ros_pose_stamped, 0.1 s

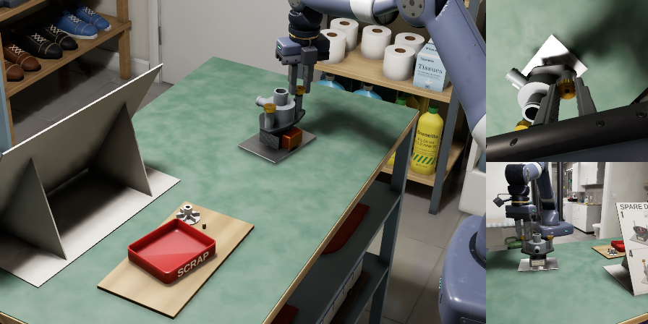R 576 -326 128, 0 0 -100, -77 -64 0, 24. Camera 159 1270 969, 27 -80 -54, -94 -34 3
pose: {position: {x: 0.5759, y: -0.3259, z: 0.1280}, orientation: {x: -0.906, y: 0.424, z: -0.001, w: 0.002}}
gripper: {position: 0.0241}

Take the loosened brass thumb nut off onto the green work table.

pose: {position: {x: 0.5754, y: -0.3261, z: 0.1279}, orientation: {x: -0.982, y: 0.188, z: 0.001, w: -0.002}}
gripper: {position: 0.0000}
